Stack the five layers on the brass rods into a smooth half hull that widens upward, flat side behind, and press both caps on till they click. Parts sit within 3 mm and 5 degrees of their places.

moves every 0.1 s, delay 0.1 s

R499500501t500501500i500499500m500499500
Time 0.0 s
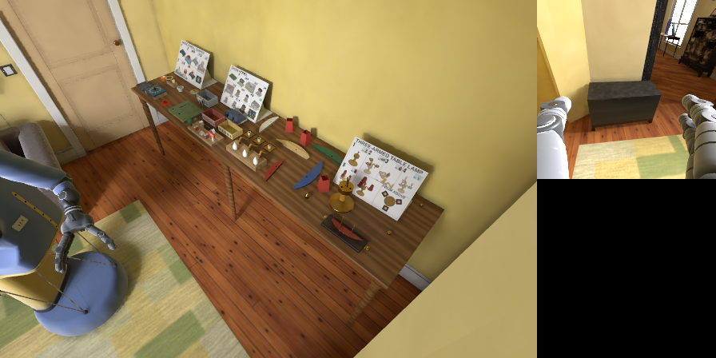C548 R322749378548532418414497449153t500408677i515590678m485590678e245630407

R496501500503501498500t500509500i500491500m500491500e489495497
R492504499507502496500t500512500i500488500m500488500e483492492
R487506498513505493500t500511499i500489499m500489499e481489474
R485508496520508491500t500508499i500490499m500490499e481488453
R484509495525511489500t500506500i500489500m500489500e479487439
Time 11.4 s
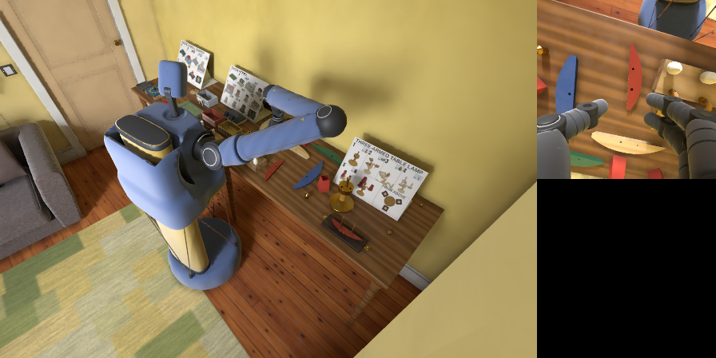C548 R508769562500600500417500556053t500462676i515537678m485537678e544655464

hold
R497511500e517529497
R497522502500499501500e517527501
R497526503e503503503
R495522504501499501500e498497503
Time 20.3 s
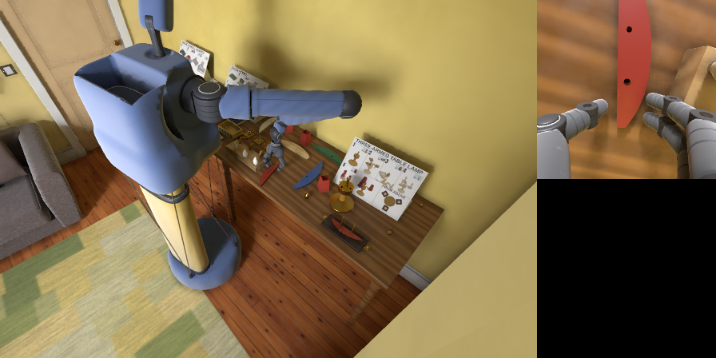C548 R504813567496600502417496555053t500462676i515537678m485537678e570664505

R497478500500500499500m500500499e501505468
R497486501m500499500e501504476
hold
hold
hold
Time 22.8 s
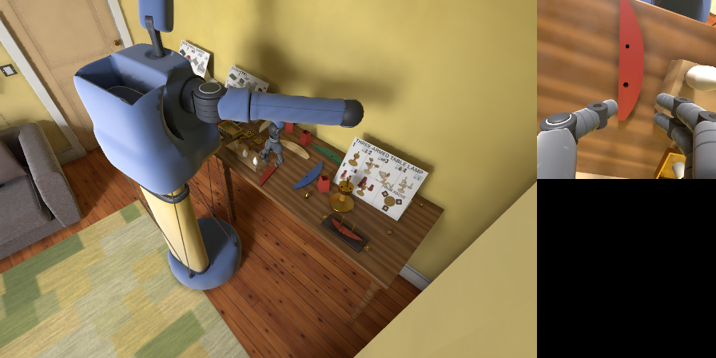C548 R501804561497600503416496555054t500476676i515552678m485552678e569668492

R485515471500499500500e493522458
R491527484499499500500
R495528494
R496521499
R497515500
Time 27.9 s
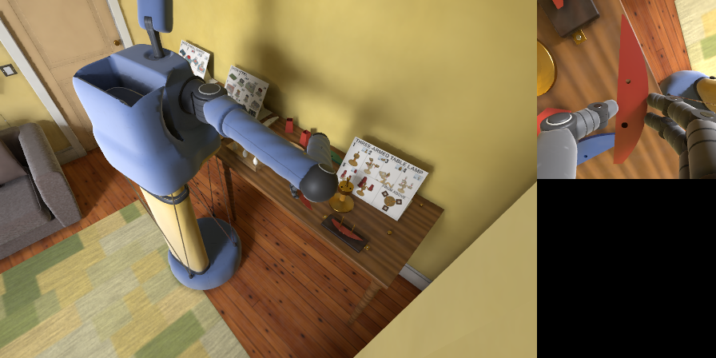C548 R545793489498600499405497468038t500477676i515537677m485537677e522662393

R532489457499480499500e482497485
R532489456499481500500e486498489
R532489455499482500500e489499492
R533488455499483499500e494497496
R532489455499485499500e499496499
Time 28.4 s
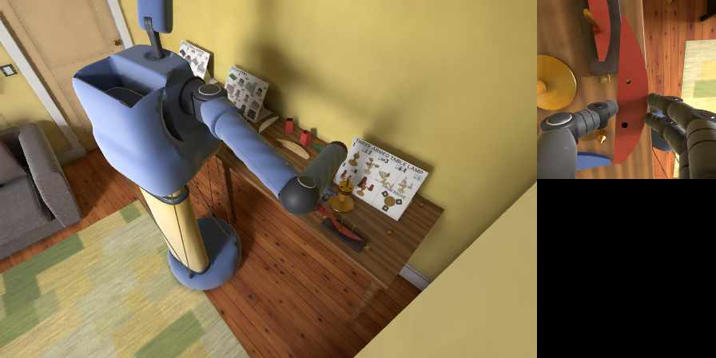C548 R564787465498600497421497439038t500477676i515537677m485537677e507660382

R529490458499487500500e504497502
R523491467499491500500e511491508
R516494478499495499500e518485512
R508497490499498499500
hold
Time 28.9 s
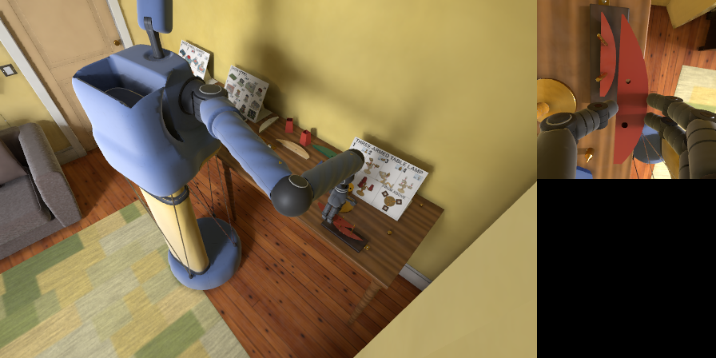C548 R575784450498600496431496428038t500477676i515537677m485537677e503654379

hold
hold
hold
hold
hold
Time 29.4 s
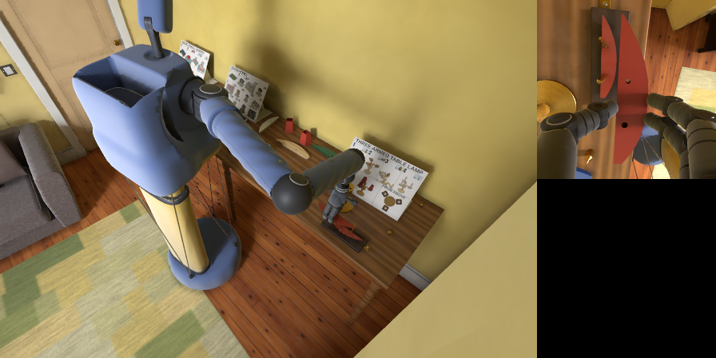C548 R575784450499600495431496428038t500477676i515537677m485537677e503654379

R498501500
hold
R498500501
hold
hold
R506501500
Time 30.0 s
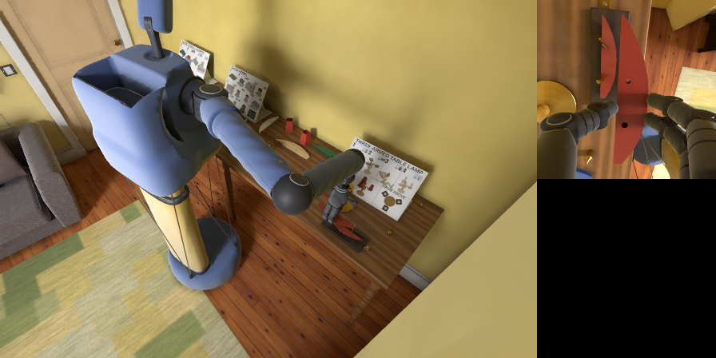C548 R575784450499600496431496428038t500477676i515537677m485537677e504654379

R516502499
R527503498
R532503498501500501500
R529503499e536509525
R522504498e532510523
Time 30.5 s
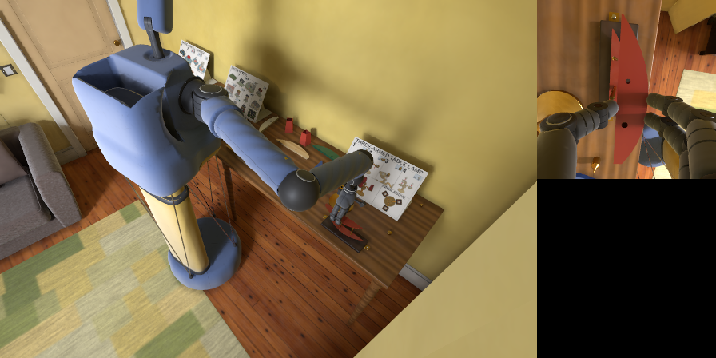C548 R588785450497600496431496428038t500477676i515537677m485537677e511655384

R512504499
R505504499
R500503500
hold
hold
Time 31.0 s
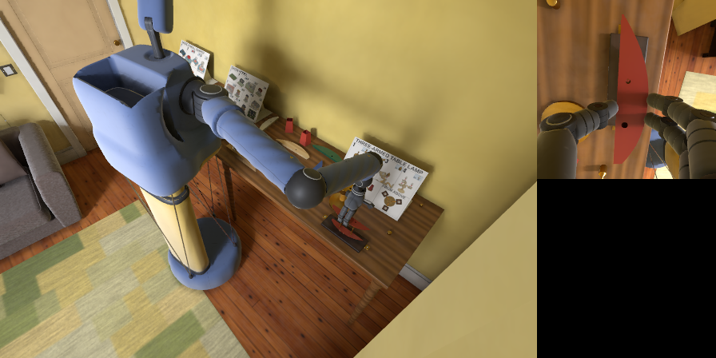C548 R593787449498600496431496428038t500477676i515537677m485537677e514656386

hold
hold
R497501500
R496502500
R497503500
R497504500
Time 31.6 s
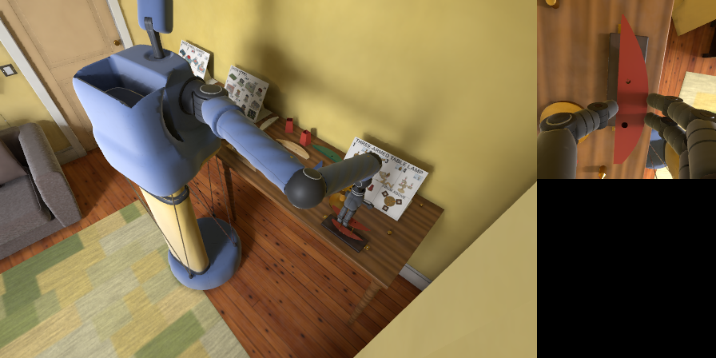C548 R593788449498600496431496428038t500477676i515537677m485537677e514656386

R498504501
R498504501
R498504501
R497504500
R497503501
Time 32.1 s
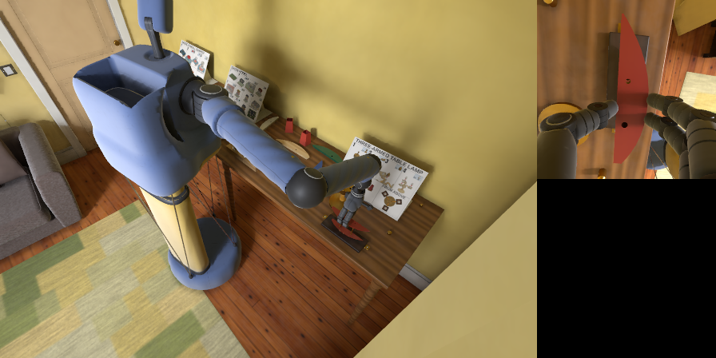C548 R593790449498600496431496428038t500477676i515537677m485537677e514655387

hold
hold
hold
Rt500499501i500499502m500500502
Ri500498502m500499503
Rt500499501i500497502m500498503
